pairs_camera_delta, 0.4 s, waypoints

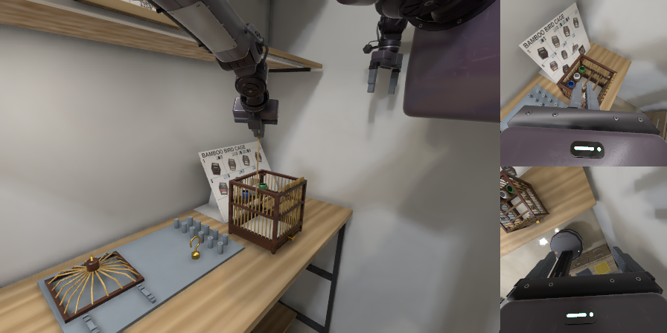R 462 -270 867, -4 96 27, 86 -11 50, 110. L 26 -99 714, 11 44 89, 98 8 -16, 7. Base. Camera 487, 4 -96 -27

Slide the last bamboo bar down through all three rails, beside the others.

R: position x=+0 y=+0 z=+1 | L: position x=+74 y=-11 z=-11 rotation rx=-0.6 ry=+11.6 rz=+3.4 grip=-3 | base forward=+0 left=+0 turn_left=+0.0
